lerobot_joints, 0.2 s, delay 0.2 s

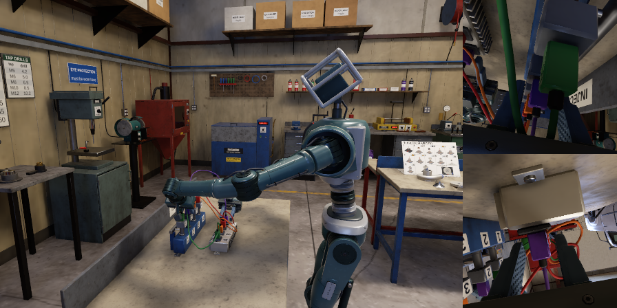R joints 49 15 -71 59 -54 53 -93, 480 78 69, -13 92 -37, -99 -14 -1, 35. L joints 67 39 -73 51 -59 70 -83, 603 227 144, 11 -71 -69, 99 15 1, 35. Torso joints 497. Base. Camera 20 1297 628, 33 -92 -20, -94 -34 0
{"right_j1.pos": 48.9, "right_j2.pos": 15.2, "right_j3.pos": -71.1, "right_j4.pos": 58.8, "right_j5.pos": -53.6, "right_j6.pos": 53.5, "right_j7.pos": -93.5, "right_grip.pos": 32, "left_j1.pos": 67.4, "left_j2.pos": 39.0, "left_j3.pos": -72.6, "left_j4.pos": 50.8, "left_j5.pos": -58.8, "left_j6.pos": 70.0, "left_j7.pos": -83.4, "left_grip.pos": 32, "t1.pos": 496.5, "forward.pos": 0.0, "left.pos": 0.0, "turn_left.pos": 0.0}

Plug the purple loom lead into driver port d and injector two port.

{"right_j1.pos": 48.9, "right_j2.pos": 15.5, "right_j3.pos": -71.0, "right_j4.pos": 58.9, "right_j5.pos": -53.5, "right_j6.pos": 53.7, "right_j7.pos": -93.5, "right_grip.pos": 32, "left_j1.pos": 67.3, "left_j2.pos": 39.1, "left_j3.pos": -72.6, "left_j4.pos": 50.8, "left_j5.pos": -58.8, "left_j6.pos": 70.1, "left_j7.pos": -83.6, "left_grip.pos": 32, "t1.pos": 496.5, "forward.pos": 0.0, "left.pos": 0.1, "turn_left.pos": 0.0}
